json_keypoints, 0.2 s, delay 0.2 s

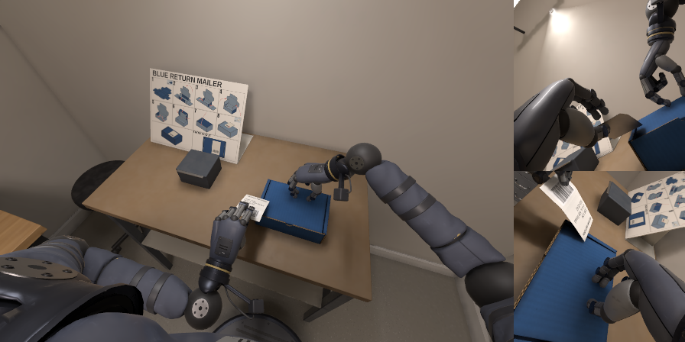R 511 -4 85, -1 0 -100, 18 98 0, 26, tips 15 26 124, 24 67 125, 6 68 125, -10 40 66, -21 39 60. L 378 128 128, 89 -1 -45, -45 0 -89, 12, tips 15 -33 124, 24 -61 126, 6 -60 125, -10 -40 66, -21 -39 60. Base. Head 17 49. Camera 125 24 613, 63 19 -75, 30 -96 0
{"right": {"points": [512.1, -3.5, 205.1, 507.2, -26.5, 85.2, 515.6, 18.8, 85.0], "thumb": [14.7, 26.5, 124.1], "index": [23.5, 67.4, 125.2], "middle": [6.0, 67.8, 125.2], "ring": [-9.7, 40.1, 66.1], "little": [-21.3, 39.0, 59.8]}, "left": {"points": [270.5, 128.9, 182.5, 370.2, 128.0, 113.9, 384.9, 127.8, 142.7], "thumb": [14.5, -33.4, 124.5], "index": [24.0, -61.0, 125.8], "middle": [6.4, -60.5, 124.9], "ring": [-9.6, -40.0, 66.0], "little": [-21.3, -38.7, 59.9]}, "base": [0.0, 0.0, 0.000], "head": [0.301, 0.852]}

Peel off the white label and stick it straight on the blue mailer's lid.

{"right": {"points": [485.7, -4.4, 200.4, 480.7, -27.3, 80.5, 489.3, 18.4, 80.4], "thumb": [14.6, 26.0, 124.2], "index": [23.5, 67.6, 125.2], "middle": [5.8, 67.8, 125.8], "ring": [-9.7, 40.1, 66.2], "little": [-21.1, 39.0, 59.9]}, "left": {"points": [270.6, 128.2, 182.6, 370.2, 127.3, 113.6, 385.1, 127.2, 143.2], "thumb": [15.4, -33.2, 124.9], "index": [23.6, -61.4, 125.3], "middle": [6.1, -59.8, 125.0], "ring": [-9.7, -40.0, 65.8], "little": [-21.1, -38.7, 60.0]}}
